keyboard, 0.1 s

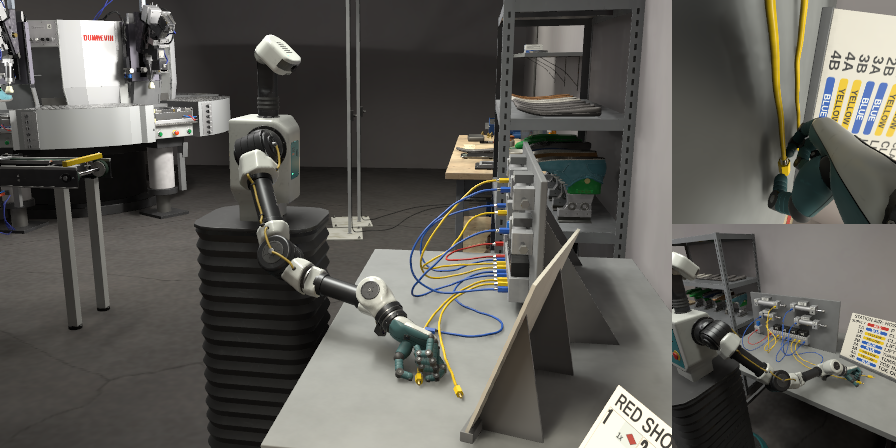R 162 647 1351, -11 61 -78, 99 6 -9, 13, tips 17 27 106, 18 66 107, 6 44 74, -10 40 66, -21 39 59. Base. Camera 651, 0 22 97, 100 1 0

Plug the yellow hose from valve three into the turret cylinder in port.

> x6 thumb 0 3 0 index 0 -2 0
